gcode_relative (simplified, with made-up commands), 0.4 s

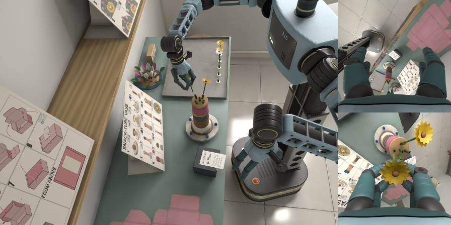R 479 -83 354, -16 24 -96, -67 69 28, 1, tips 19 -9 131, 19 8 132, -19 9 131, -19 -5 131. L 369 429 544, 0 0 -100, 96 28 0, 112, tips 19 66 131, 19 -66 131, -19 -66 131, -19 66 131. Base. Camera 589 760 1362, 0 -58 -81, -97 20 -14

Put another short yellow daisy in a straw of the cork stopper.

T1 G91 G1 X-3.5 Y0.6 Z-10.9 A1.5 B1.5 C0.0 S0.0
